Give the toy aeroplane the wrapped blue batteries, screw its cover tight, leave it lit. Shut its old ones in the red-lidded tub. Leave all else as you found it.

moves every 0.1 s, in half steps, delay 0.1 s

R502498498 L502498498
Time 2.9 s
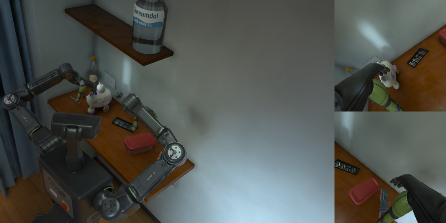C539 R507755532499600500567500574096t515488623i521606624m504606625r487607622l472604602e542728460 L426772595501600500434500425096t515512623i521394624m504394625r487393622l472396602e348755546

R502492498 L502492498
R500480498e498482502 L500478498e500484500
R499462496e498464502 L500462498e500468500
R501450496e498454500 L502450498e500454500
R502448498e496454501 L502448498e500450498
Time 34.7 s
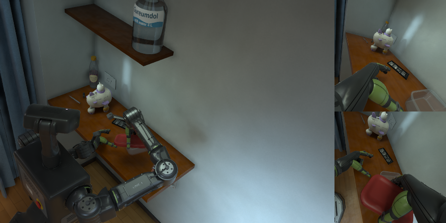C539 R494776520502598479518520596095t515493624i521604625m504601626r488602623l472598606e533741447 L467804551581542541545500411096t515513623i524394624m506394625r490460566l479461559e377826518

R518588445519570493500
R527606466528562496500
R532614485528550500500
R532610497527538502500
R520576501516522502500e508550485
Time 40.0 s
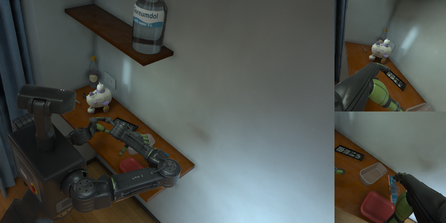C539 R495782518498600505573498569096t514474614i521621614m504621616r487622612l472617592e534735443 L460786557581543541546500411096t515513623i524394624m506394625r490460566l479461559e371808524

B498555501
B498559500
B498560500
B498561500
B498559501
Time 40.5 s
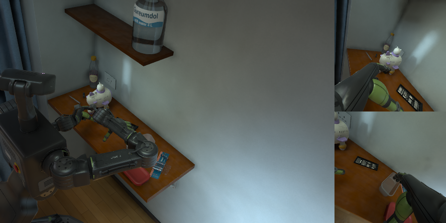C539 R472782540498600504573498569096t514474614i521621614m504621616r487622612l472617592e512735464 L437787579581542541546500411096t515513623i524394624m506394625r490460566l479461559e350808544

B498556500
B498550500
B499543500
B499535501
B499525500
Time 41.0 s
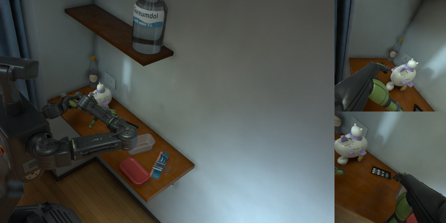C539 R452782559498600504573498569096t514474614i521621614m504621616r487622612l472617592e491735484 L417787598581542541546500411096t515513623i524394624m506394625r490460566l479461559e329808564

B499514500
hold
hold
hold
hold
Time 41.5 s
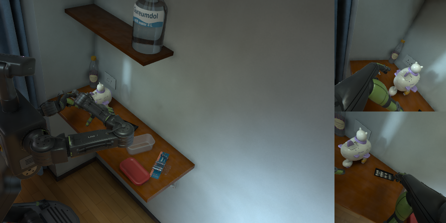C539 R449782562498600505573498569096t514474614i521621614m504621616r487622612l472617592e486735488 L414786601581542541546500411096t515513623i524394624m506394625r490460566l479461559e324809569

hold
hold
hold
hold
L501510530511502531500t500496501i500504501m500504500
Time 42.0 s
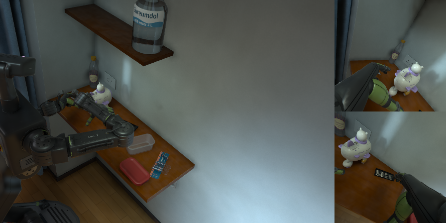C539 R448782562498600504573498569096t514474614i521621614m504621616r487622612l472617592e486735489 L413787601581542541546500411096t515513623i524394624m506394625r490460566l479461559e323808569

L500522565519504560500t500488501i500512501m500513500
L496522581521504572500t500489501i500513501e511458573
L488518585519504572500t500494500i500505500m500505500e511454571
L479508588517500572500t500498500i500501500m500501500e510454565
L471500589515498573500t500488501i500505500m500506500r500500499l500500499e511452559
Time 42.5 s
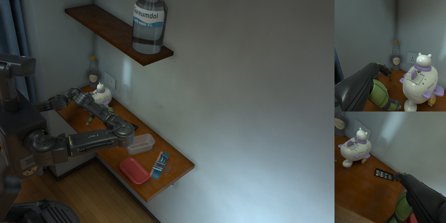C539 R449782562498600504573498569096t514474614i521621614m504621616r487622612l472617592e486735489 L411794621549572549532538413081t515501624i524406626m506405625r490460566l479461559e326800583

L464484586511498575500t500497500i500503500m500503500r500500501l500500501e511446559
L460472583505498576500t500486500i500506500m500506500r500500499l500500499e513442557
L462462572499502575500t500504500i500499500m500499500r500500501l500500501
L469454561493506574500t500504500
L484448541488514571500
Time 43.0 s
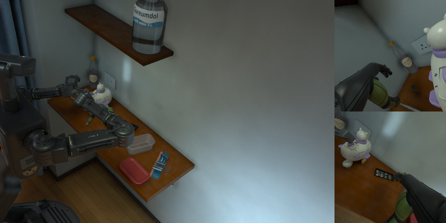C539 R449782562498600504573498569096t514474614i521621614m504621616r487622612l472617592e486735489 L400789644492583555497555416068t515493625i524410626m506410625r490460566l478461559e329786598

L501446520486524569500
L520448499484534565500
L538450484481542560500
L554452470482550553500e544452522
L564454458483556547500
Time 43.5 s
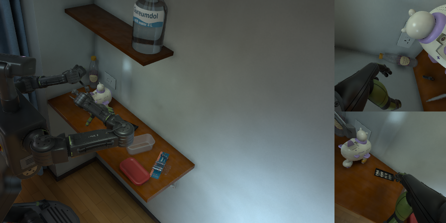C539 R448782562498600504573498569096t514474614i521621614m504621616r487622612l472617592e486735489 L403775646458574553447527420075t515498625i524409626m506408625r490460566l478461560e337772607

L571456451486560543500
L575460448488564538500
L577466448487566534500
L577470450487568532500
L576476454484568531500
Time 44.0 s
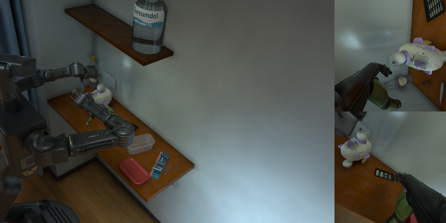C539 R449782562498600504573498569096t514474614i521621614m504621616r487622612l472617592e486735489 L423765634466565568408490463075t515498625i524409626m506408625r490460566l478461560e350762610

L573484459482568529500
L566496470476566526500
L558506481467562523500
L542518496457556521500
L526524508448550518500
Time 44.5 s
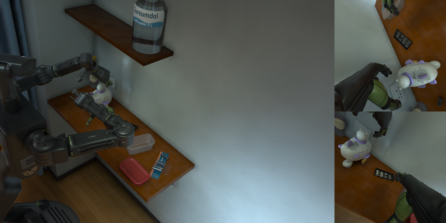C539 R449782562498600504573498569096t514474614i521621614m504621616r487622612l472617592e486735489 L442764626490575566410464526075t515498625i524409626m506408625r490460566l478461560e361755609

L505524518437538512500
L485518524430526505500
L470504529426516495500
L463494526431508488500
L474492514456502492500
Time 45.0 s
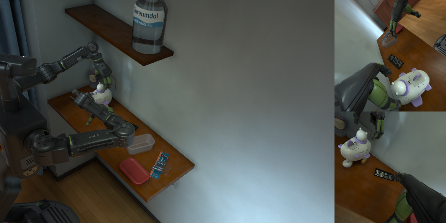C539 R449782562498600504573498569096t514474614i521621614m504621616r487622612l472617592e486735489 L441770631498599513425490565075t515498625i524409626m506408625r490460566l478461560e368750607

hold
hold
hold
L504520497
L508542501
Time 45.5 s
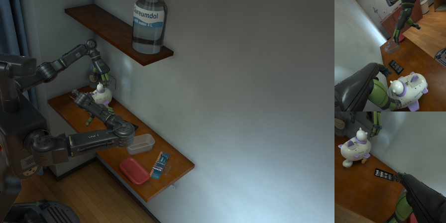C539 R449782562498600505573498569096t514474614i521621614m504621616r487622612l472617592e486735489 L439770632500600500425500566075t515498625i524409626m506408625r490460566l478461560e369748607

L506550499
L500546498
L498536498
L498524498
L497512496
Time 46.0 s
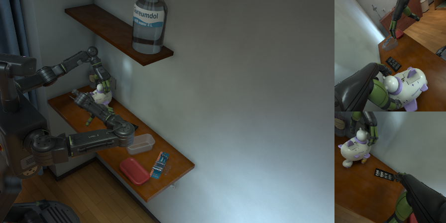C539 R449782562498600504573498569096t514474614i521621614m504621616r487622612l472617592e486735489 L440782632500600500425500566075t515498625i524409626m506408625r490460566l478461560e368754606

hold
hold
Lt500496500i500504500m500505500
hold
Li500504500m500505500
Lt500496500i500504500m500505500
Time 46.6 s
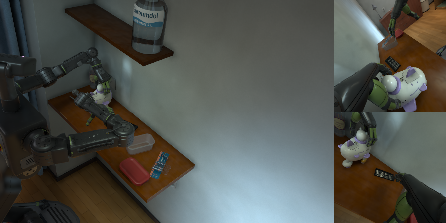C539 R449782562498600504573498569096t514474614i521621614m504621616r487622612l472617592e486735489 L440783632500600500425500566069t515496625i524411626m506412625r490460566l478461560e368755606

Li500504500m500505500
Lt500496500i500504500m500505500
Lt500496500i500505500m500505500
Li500505500m500505500
Lt500496500i500505500m500500501
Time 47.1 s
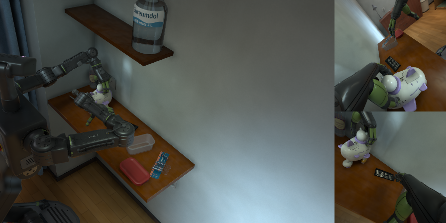C539 R449782562498600504573498569096t514474614i521621614m504621616r487622612l472617592e486735489 L440783632500600500425500566058t515491625i524417626m506418625r490460566l478461560e368755606

Lt500496500i500505500m500499500
L500498498t500496500i500505500
Lt500496500i500501500
Lt500499500i500501500m500501500
Lt501485498i499508499m500508499r500500498l501500498
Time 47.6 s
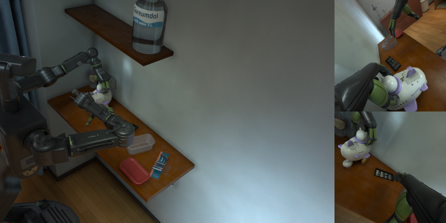C539 R449782562498600504573498569096t514474614i521621614m504621616r487622612l472617592e486735489 L440783632500600500425500566051t515487625i524422626m506418625r490460566l478461560e368755606

Lt502470493i498516497m500515496r500500497l501500497
Lt503461488i498521495m499519494
Lr500500497l501500497
Lt503461487i498523494m499520494r500500497
Ll501500497
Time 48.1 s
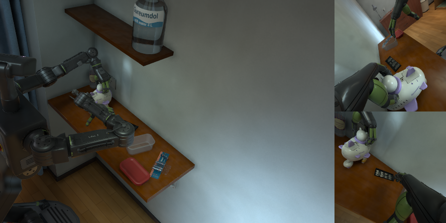C539 R449782562498600504573498569096t514474614i521621614m504621616r487622612l472617592e486735489 L440783632500600500425500566046t515483624i523423625m506421624r490460563l479461557e368755606

Li498524494m500517496r500500497
Ll500500498
hold
Lm500516497r500499497l500499498
L497498496
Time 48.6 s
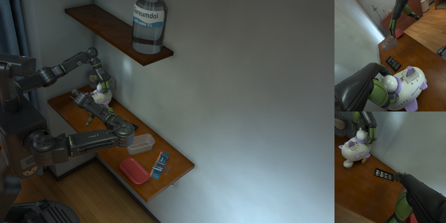C539 R448782562498600504573498569096t514474614i521621614m504621616r487622612l472617592e486735489 L440783632501600500425500566045t515483624i523423625m506424623r490460560l479461554e368755606

L497490496
L499478496
L500454498r499499499l500499499
L499436496500500500500
L499450494
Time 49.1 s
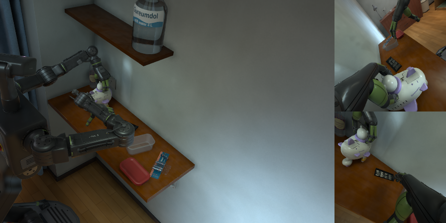C539 R449782562498600504573498569096t514474614i521621614m504621616r487622612l472617592e486735489 L440779632500600500425500566044t514483624i524423626m507425624r490459557l479460552e368752606

L499478494t505462487m499515496r500498499l500499499
hold
hold
R503498453
R504498408
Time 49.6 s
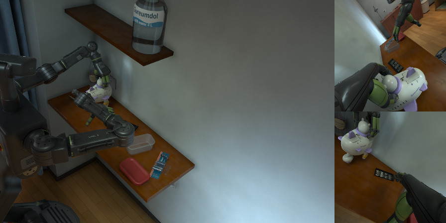C539 R449782562498600504573498569096t514474614i521621614m504621616r487622612l472617592e486735489 L440773632500600500425500566044t514483624i524423626m506425624r490457556l478458551e369749607

R507498388
R507498396
R504498435
R501498478
hold
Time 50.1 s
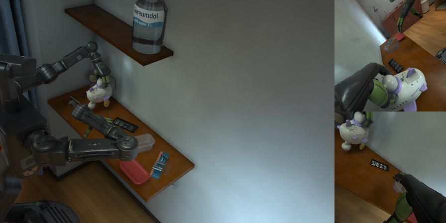C539 R450782539498600505573498569096t514474614i521621614m504621616r487622612l472617592e491736470 L440773632500600500425500566043t514482624i524423626m506425624r490457556l478458550e369749607

R498498500
L499496492500498500500
L499496470500484500500
L500496447500470500500e453552507
L502498433498460500500e450558503
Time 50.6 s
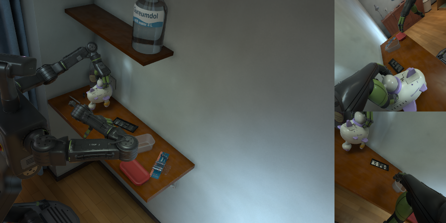C539 R450782539498600505573498569096t514474614i521621614m504621616r487622612l472617592e491736470 L440773630500600500421500562043t514482624i524423626m506425624r490457556l478458550e367753607

L502500421498454498500
L505502414498450498500
L505500412498450498500
L507500410498448498500
L507500410498448500500t506462487m500514496
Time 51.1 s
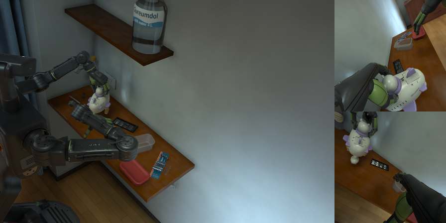C539 R450782539498600505573498569096t514474614i521621614m504621616r487622612l472617592e491736470 L442775609503600499403503524043t514482624i524423626m506425624r490457556l478458550e355767607

L507500410498448500500
L505500412498448498500
L505506424498458498500
L502518457498476498500
L500526488
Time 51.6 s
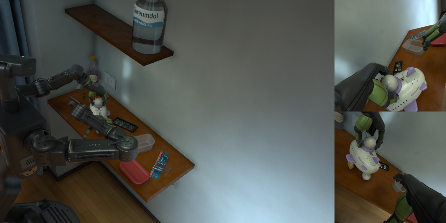C539 R450782539498600505573498569096t514474614i521621614m504621616r487622612l472617592e491736470 L443776586505600500402505479043t516483624i524422626m506426624r490457556l478458550e359774603

L498524500
L496518501
L496512501
L498508498
hold
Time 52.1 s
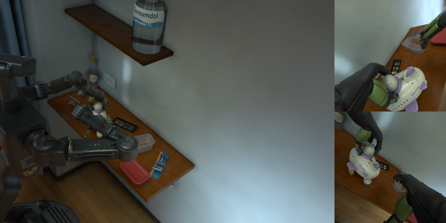C539 R450782539498600505573498569096t514474614i521621614m504621616r487622612l472617592e491736470 L443782585506600499403506476043t516483624i524423626m506426624r490457556l478458550e357777601

L500504500500500502500
hold
Lt503461487i498525494m500512497
hold
L498506498t501476494i499515497m500508498
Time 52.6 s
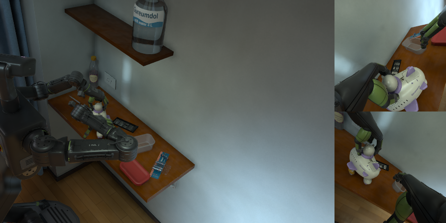C539 R450782539498600505573498569096t514474614i521621614m504621616r487622612l472617592e491736470 L443782584506600499403506476044t516483624i524423626m506426624r490457556l478458550e357777601

Lt500496500i499503500m500502500
Lt500502500i499498500m500498500
Lt500503500i499496500m500496501
Lt500507500i500491500m500491501r500501501l500501501
Lt500516499i500484500m500479501r500501502l501503503
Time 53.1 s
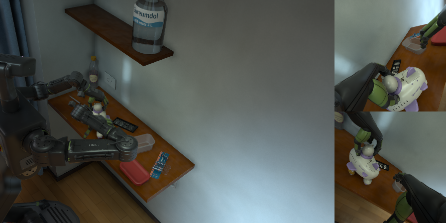C539 R450782539498600505573498569096t514474614i521621614m504621616r487622612l472617592e491736470 L443783584506600499403506476049t516487624i523421626m506424624r490457556l478458550e357778601

Lt499516499i500489500m500484500r500502506l500501504
Lt499510499m500492500r500501504l500501503
Lt499500500l500500506
Lt500496501r500502503
Lr500502503
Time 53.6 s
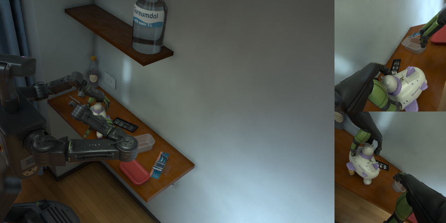C539 R450782539498600505573498569096t514474614i521621614m504621616r487622612l472617592e491736470 L443783584505600499403505476080t515502624i523408626m506407625r490459561l478460555e356778601

Lr500501503
L500484500t500499500r500500502l501500501
L500450500
L500420498r500499501
L497410496r500499501
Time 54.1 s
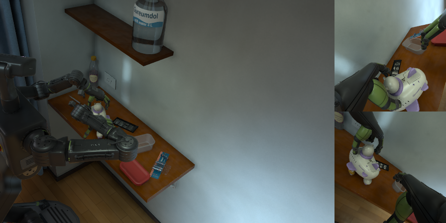C539 R450782539498600505573498569096t514474614i521621614m504621616r487622612l472617592e491736470 L443779585505600499403505475075t515498625i523408626m506408625r490461565l479461559e358775602

L497424496r500499501
L498460498
hold
L498498498
hold
hold
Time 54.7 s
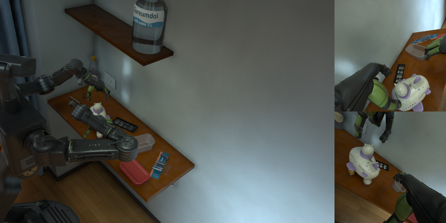C539 R450782539498600505573498569096t514474614i521621614m504621616r487622612l472617592e491736470 L443764584505600499403505475075t515498624i523408626m506408625r490460566l479461560e365767604

Lt500503500i499497500m499510499
Lt500507500i496492500m498531486
Lt500511499i493489498m499542467
Lt500511499i493490498m501536455
Lm501518468
hold
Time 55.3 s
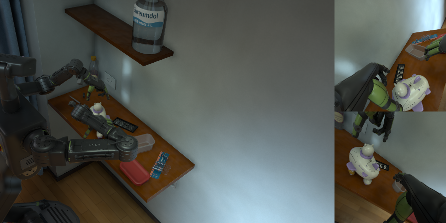C539 R450782539498600505573498569096t514474614i521621614m504621616r487622612l472617592e491736470 L443764584505600499403505475070t515509624i517397624m505450594r490460566l479461560e365767604

Lm500502493
Lm501501494
L490508512500496500500t500486501i500509502
L466532544500486500500t500484500i500512502m500500498
L444554571500478500500t500485498i500512501
